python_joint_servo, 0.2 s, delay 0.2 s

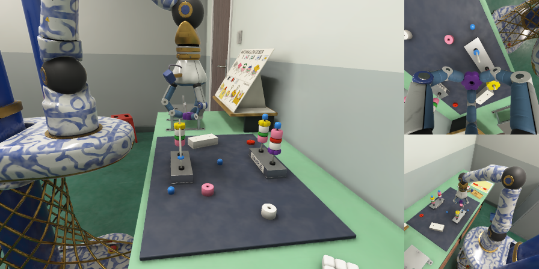R joints 50 12 32 118 -8 52 -131, 409 -138 189, 1 0 -100, -46 89 -1, 32, tips 0 -24 132, 21 12 132, -21 12 132. Torso joints 506. Base. Camera 361 -712 353, 14 93 -35, 99 -14 2
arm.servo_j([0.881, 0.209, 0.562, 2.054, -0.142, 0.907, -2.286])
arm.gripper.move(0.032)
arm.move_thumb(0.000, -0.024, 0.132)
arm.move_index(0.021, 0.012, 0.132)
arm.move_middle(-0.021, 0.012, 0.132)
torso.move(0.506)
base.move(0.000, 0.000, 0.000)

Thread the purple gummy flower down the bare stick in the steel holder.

arm.servo_j([0.927, 0.149, 0.563, 2.093, -0.099, 0.925, -2.397])
arm.gripper.move(0.017)
arm.move_thumb(0.000, -0.021, 0.130)
arm.move_index(0.015, 0.009, 0.129)
arm.move_middle(-0.015, 0.009, 0.129)
